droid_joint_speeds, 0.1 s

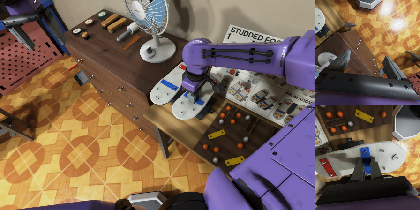R joints 126 62 34 106 -59 -75 11, 474 -351 163, 0 0 -100, -69 72 0, 21. L joints 140 -3 23 62 17 -97 51, 588 100 417, 0 0 -100, 0 100 0, 94. Torso joints 811. Base. Camera 111 -238 681, 56 5 -83, -10 -99 -13

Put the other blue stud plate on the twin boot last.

[0.00, 0.00, 0.00, 0.00, 0.00, 0.00, 0.00, 1.00, 0.00, 0.00, 0.00, 0.00, 0.00, 0.00, 0.00, 0.00, 0.000, 0.000, 0.000, 0.00]
